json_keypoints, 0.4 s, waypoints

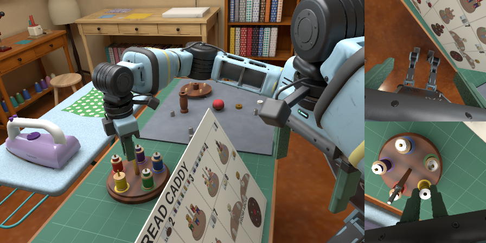R 578 -330 139, 0 0 -100, -14 99 0, 19. L 362 54 299, 0 0 -100, 0 -100 0, 110. Base. Camera 618 301 592, -25 -82 -52, -94 33 -7
{"right": {"points": [578.1, -329.9, 258.8, 580.6, -349.0, 138.7, 575.1, -310.4, 138.8]}, "left": {"points": [361.8, 53.7, 419.0, 362.0, -11.4, 299.0, 361.8, 118.6, 299.0]}, "base": [0.0, 0.0, 0.000]}

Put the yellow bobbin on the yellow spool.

{"right": {"points": [612.6, -336.9, 238.8, 615.2, -354.5, 118.8, 611.2, -318.7, 118.9]}, "left": {"points": [361.9, 53.5, 419.0, 362.0, -11.6, 299.1, 361.8, 118.4, 299.0]}, "base": [-0.1, 0.0, 0.000]}
